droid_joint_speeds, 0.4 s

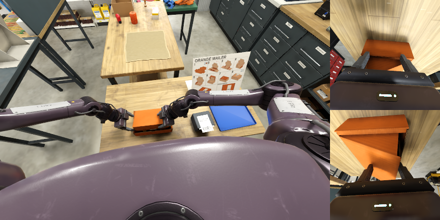R joints 58 44 -97 111 -38 -20 48, 369 -14 121, 12 50 -86, -99 3 -12, 71. L joints 79 53 -123 101 -32 5 41, 396 168 84, -1 -43 -90, 100 -3 0, 90. Torso joints 873. Base. Head -9 63. Camera 112 -9 765, 45 -7 -89, -15 -99 0

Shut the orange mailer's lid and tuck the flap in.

[-0.17, 0.04, -0.11, 0.06, 0.33, -0.24, -0.27, 0.36, 0.00, 0.00, 0.00, 0.00, 0.00, 0.00, 0.00, 0.18, 0.000, 0.000, 0.000, 0.000, 0.00, 0.00]
